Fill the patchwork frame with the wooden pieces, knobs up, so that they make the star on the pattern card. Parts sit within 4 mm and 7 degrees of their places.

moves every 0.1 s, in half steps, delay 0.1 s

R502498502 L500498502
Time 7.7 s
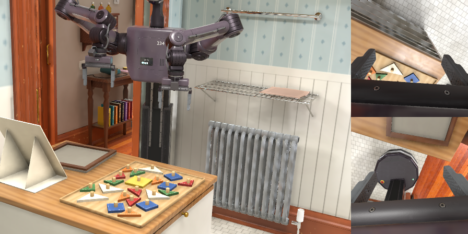C515 R420600741500600500401500511110e373520799 L503618725500600500599500489110e562529766

R509496509500498498500
R530488528502490496500
R547482547504482494500e507484509
R543482545504484494500e509482509
R522490526
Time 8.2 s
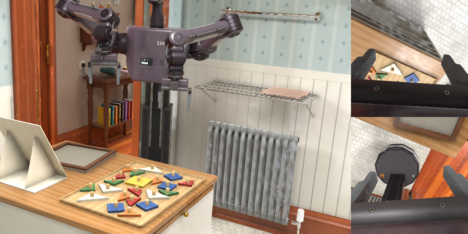C515 R426598748503600502400503502110e374518801 L503618724500600500599500489110e562529766

L502500502
hold
hold
hold
hold
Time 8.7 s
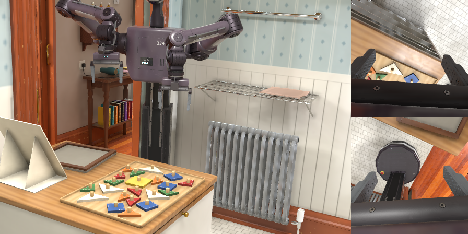C515 R428597749504600503400504500110e374517801 L503618724500600500599500489110e562529766

hold
hold
R500498504
R502498506
hold
hold
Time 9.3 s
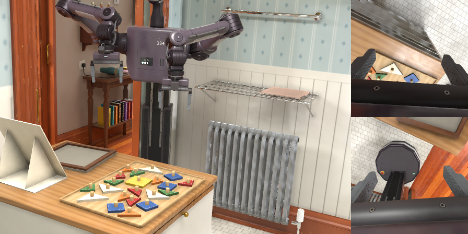C515 R428597750504600503400504500110e374517802 L503618724500600500599500490110e562529766

hold
R500494502 L500494502
R500484502e504486494 L500484502e496486498
R500476502e504474494 L500474502e496476498
R502478502e505476492 L502478504e496478496
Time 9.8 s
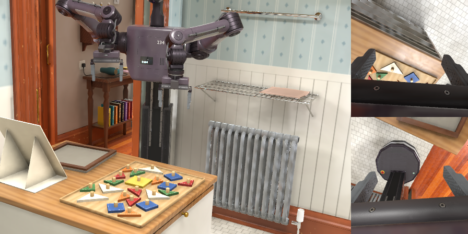C515 R428595750504600503400504500110e374516802 L503616724500600500599500489110e562527766

L502490504
hold
hold
hold
hold
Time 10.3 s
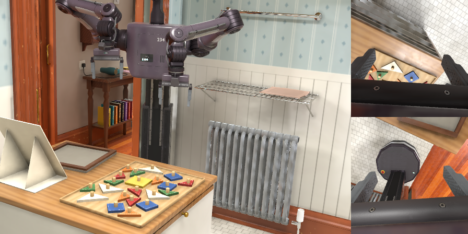C515 R428593749504600503400504500110e374513801 L503613724500600500599500490110e562525766

hold
R500498504 B501502495
B502505487
B503509479
B505512471
B507515463
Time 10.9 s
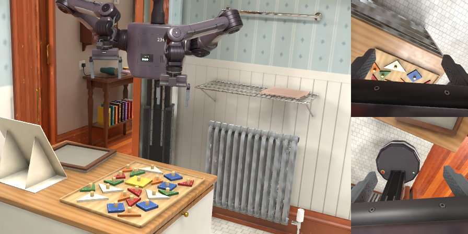C515 R426593751504600503400504504110e374513804 L500613723500600500599500486110e561524762

B508518455
B509521448
R502498502 B510524442
B511526437
B512527432
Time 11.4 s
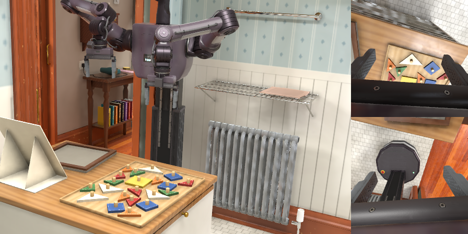C515 R420593755505600502402504520110e377513818 L489613716500600500596500471110e554524743

B513529428
B514531424
B515532421
B515532420
B515532419
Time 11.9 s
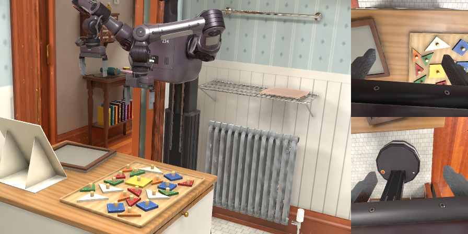C515 R410592766505600501412504548110e387513837 L464613708500600500582500443110e535524716

B515532418
B515532420
B515532422
B514531424
B513529428
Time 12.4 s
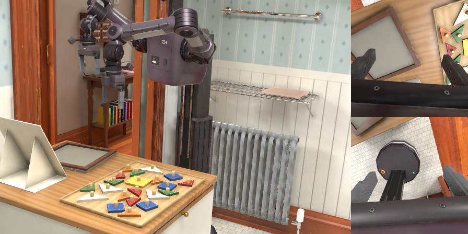C515 R404592778505600499429504571110e403513855 L439613708500600500563500423110e508524694

B512527433
B512525437
B510523443
B509520449
B508517456
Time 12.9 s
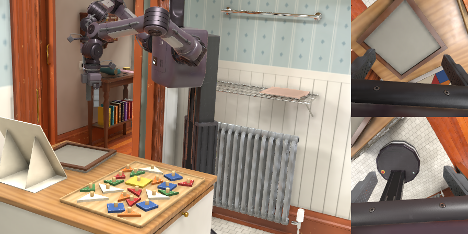C515 R401592792505600498452504588110e420513865 L416613714500600500539500408110e481524683

B506515464
B504512472
B503508480
B502505488
hold
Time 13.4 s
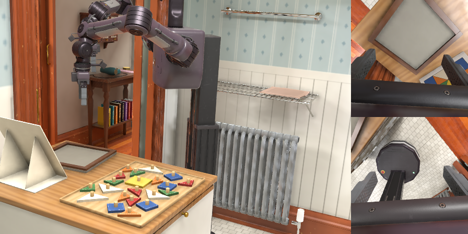C515 R401592798504600498463504593110e430513868 L406613719500600500527500404110e466524680

hold
hold
hold
hold
hold
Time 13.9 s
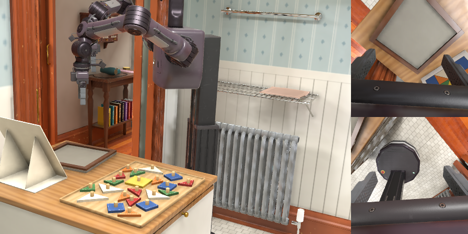C515 R401592799504600497464504593110e430513868 L405613720500600500526500404110e465524680

hold
L506504498502500500500
L508510497504502500500
L512516495506504498500
L517522491510504499500e508530476
L521528489512504499500e514538467
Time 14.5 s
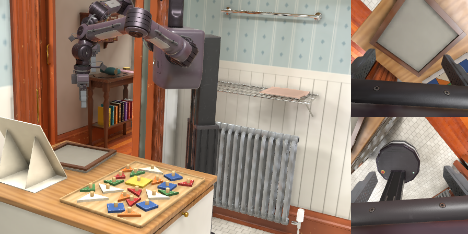C515 R401592799504600497464504593110e430513868 L407616719501600504524503403110e467526678

L525534486514506499500e521540463
L529538484516506499500e525546462
L533542482516504501500e533552458
L539546481516504501500e541556457
L544548477516504503500e551558457
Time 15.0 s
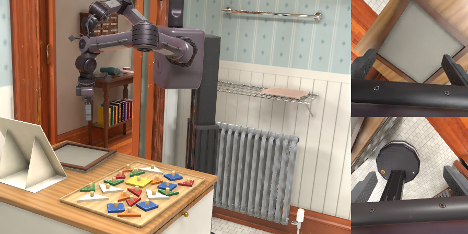C515 R401592799504600497464504593110e430513868 L413626715502599516520516403110e474538667

L548550473516504503500e561558458
L554552470516502505500e571554463
L560550466514500505500e576548471
L567550462512498507500e588546476
L571548459508496507500e592540480
